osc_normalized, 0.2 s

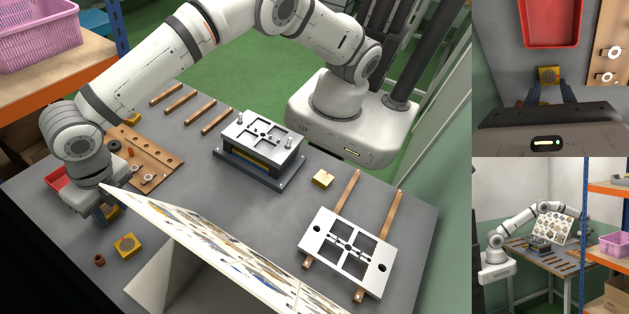R 725 -209 22, -1 0 -100, -100 -7 0, 38. Camera 850 153 545, -57 -36 -74, -58 81 6

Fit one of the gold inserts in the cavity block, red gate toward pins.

[-0.003, 0.003, 0.023, 0.000, 0.002, -0.007, 1.00]
